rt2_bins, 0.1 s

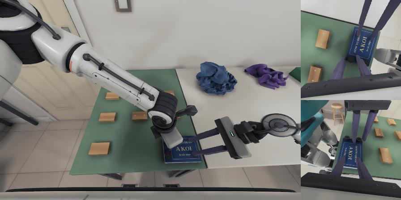R 286 -182 43, -1 68 -74, 100 2 0, 44. L 313 -69 48, 7 -15 -99, -91 -42 0, 44. Base. Head 0 50. Camera 146 0 510, 64 0 -77, 0 -100 0

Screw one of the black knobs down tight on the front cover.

0 128 128 128 128 128 128 168 128 128 128 136 131 130 168 128 128 128 128 128
